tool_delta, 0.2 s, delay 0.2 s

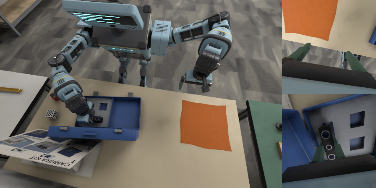R -319 761 267, 0 100 -1, 5 1 100, 29. L 250 616 376, 0 100 0, -98 0 19, 110. Base. Camera 823, -3 87 49, 100 3 0

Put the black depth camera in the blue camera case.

R502507507500500500471 L500500500
